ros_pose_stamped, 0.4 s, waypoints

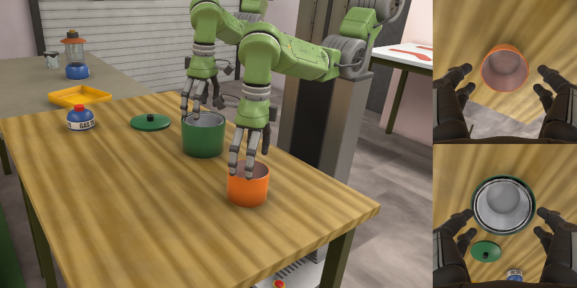R 377 -68 133, 2 -2 -100, 90 44 1, 103, tips 19 -59 146, 18 60 147, -18 60 147, -18 -60 146. L 439 199 102, 0 0 -100, -88 -47 0, 106, tips 19 61 146, 18 -61 146, -18 -61 147, -18 61 147. Camera 970 698 490, -59 -68 -44, -77 64 4
right_pose: {position: {x: 0.3770, y: -0.0684, z: 0.1326}, orientation: {x: 0.529, y: 0.849, z: -0.002, w: 0.014}}
right_gripper: {position: 0.1033}
right_thumb: {thumb_x: 0.0186, thumb_y: -0.0591, thumb_z: 0.1464}
right_index: {index_x: 0.0184, index_y: 0.0602, index_z: 0.1470}
right_middle: {middle_x: -0.0184, middle_y: 0.0597, middle_z: 0.1467}
right_ring: {ring_x: -0.0184, ring_y: -0.0596, ring_z: 0.1464}
left_pose: {position: {x: 0.4387, y: 0.1985, z: 0.1023}, orientation: {x: 0.858, y: -0.514, z: -0.002, w: 0.001}}
left_gripper: {position: 0.1058}
left_thumb: {thumb_x: 0.0187, thumb_y: 0.0607, thumb_z: 0.1464}
left_index: {index_x: 0.0184, index_y: -0.0611, index_z: 0.1464}
left_middle: {middle_x: -0.0184, middle_y: -0.0608, middle_z: 0.1465}
left_ring: {ring_x: -0.0184, ring_y: 0.0605, ring_z: 0.1467}

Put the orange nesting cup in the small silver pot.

right_pose: {position: {x: 0.4256, y: -0.1466, z: 0.1370}, orientation: {x: 0.507, y: 0.860, z: -0.025, w: 0.060}}
right_gripper: {position: 0.0753}
right_thumb: {thumb_x: 0.0186, thumb_y: -0.0476, thumb_z: 0.1464}
right_index: {index_x: 0.0184, index_y: 0.0417, index_z: 0.1470}
right_middle: {middle_x: -0.0184, middle_y: 0.0398, middle_z: 0.1467}
right_ring: {ring_x: -0.0184, ring_y: -0.0379, ring_z: 0.1463}
left_pose: {position: {x: 0.4385, y: 0.1988, z: 0.0774}, orientation: {x: 0.858, y: -0.514, z: -0.001, w: 0.000}}
left_gripper: {position: 0.0785}
left_thumb: {thumb_x: 0.0187, thumb_y: 0.0480, thumb_z: 0.1463}
left_index: {index_x: 0.0184, index_y: -0.0460, index_z: 0.1464}
left_middle: {middle_x: -0.0184, middle_y: -0.0457, middle_z: 0.1465}
left_ring: {ring_x: -0.0184, ring_y: 0.0457, ring_z: 0.1467}
